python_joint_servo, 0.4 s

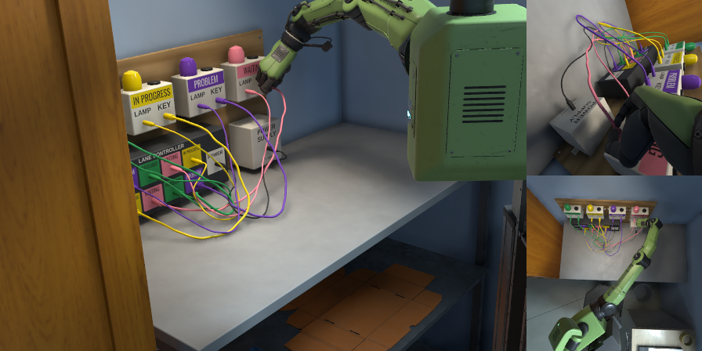R joints -52 107 33 61 39, 416 -745 1042, 33 -51 -80, 57 78 -26, 0, tips 19 36 105, 19 55 107, 6 44 70, -10 41 62. Torso joints 704. Base. Camera 250 973 1455, 11 -93 -36, -99 -9 -6
arm.servo_j([-0.900, 1.869, 0.582, 1.057, 0.682])
arm.gripper.move(0.000)
arm.move_thumb(0.019, 0.036, 0.105)
arm.move_index(0.019, 0.055, 0.107)
arm.move_middle(0.006, 0.044, 0.070)
arm.move_ring(-0.010, 0.041, 0.062)
torso.move(0.704)
base.move(0.000, 0.000, 0.000)

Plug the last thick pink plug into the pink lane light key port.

arm.servo_j([-0.915, 1.887, 0.577, 1.029, 0.678])
arm.gripper.move(0.001)
arm.move_thumb(0.018, 0.041, 0.104)
arm.move_index(0.020, 0.049, 0.105)
arm.move_middle(0.006, 0.044, 0.066)
arm.move_ring(-0.010, 0.042, 0.058)
